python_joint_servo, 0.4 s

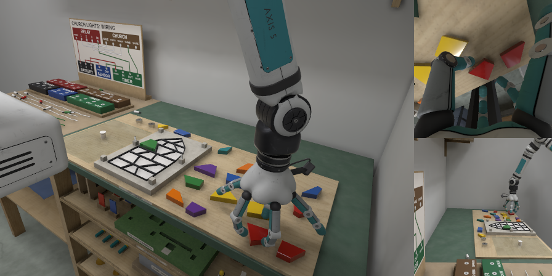R joints 40 43 112 0 25 134, 423 -304 47, 0 0 -100, -100 -9 0, 61, tips 0 -38 146, 112 -36 129, 23 31 147, -22 31 147, -112 -37 129. Torso joints 812. Base. Camera 20 -423 438, 75 49 -44, 57 -82 5
arm.servo_j([0.700, 0.752, 1.960, 0.009, 0.431, 2.340])
arm.gripper.move(0.061)
arm.move_thumb(0.000, -0.038, 0.146)
arm.move_index(0.112, -0.036, 0.129)
arm.move_middle(0.023, 0.031, 0.147)
arm.move_ring(-0.022, 0.031, 0.147)
arm.move_little(-0.112, -0.037, 0.129)
torso.move(0.812)
base.move(0.000, 0.000, 0.000)

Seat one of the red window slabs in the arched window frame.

arm.servo_j([0.697, 0.756, 1.961, -0.002, 0.429, 2.353])
arm.move_index(0.112, -0.037, 0.129)
arm.move_middle(0.022, 0.031, 0.146)
arm.move_ring(-0.022, 0.031, 0.146)
arm.move_little(-0.113, -0.037, 0.129)
